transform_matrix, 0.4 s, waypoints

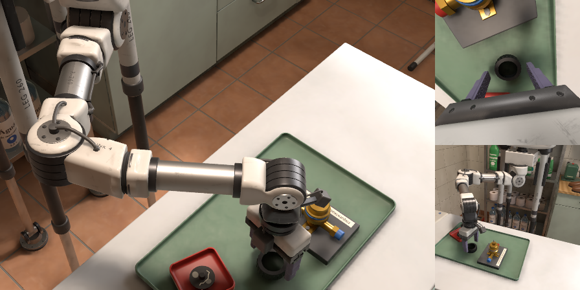R 775 -79 38, 0 0 -100, 99 -12 0, 78. Camera 1067 -566 1010, -43 48 -76, 74 67 1
matrix: 0.119 0.993 0.002 0.775 0.993 -0.119 -0.003 -0.079 -0.003 0.002 -1.000 0.038; gripper: 0.078

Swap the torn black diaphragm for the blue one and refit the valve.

matrix: 0.121 0.993 0.005 0.776 0.993 -0.121 -0.003 -0.079 -0.002 0.005 -1.000 0.022; gripper: 0.070
